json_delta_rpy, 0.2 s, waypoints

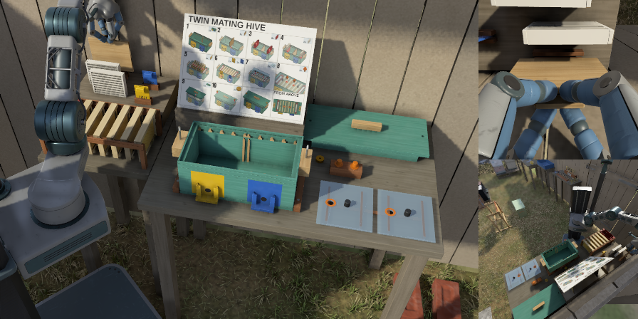R 496 489 229, 3 3 -100, 8 100 3, 12, tips 0 -15 156, 15 0 156, 0 16 156, -16 0 156. Base. Camera -160 -1023 1223, 45 54 -70, 78 -62 2

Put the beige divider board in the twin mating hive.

{"arm": {"position": {"x": -3.7, "y": -4.5, "z": 14.4}, "rotation": {"roll": 1.2, "pitch": -1.8, "yaw": -0.3}, "grip": 0.00, "thumb": {"thumb_x": 0.0, "thumb_y": 10.0, "thumb_z": -5.0}, "index": {"index_x": -13.5, "index_y": 0.0, "index_z": -7.0}, "middle": {"middle_x": 0.0, "middle_y": -14.5, "middle_z": -8.0}, "ring": {"ring_x": 14.5, "ring_y": 0.0, "ring_z": -8.0}}}
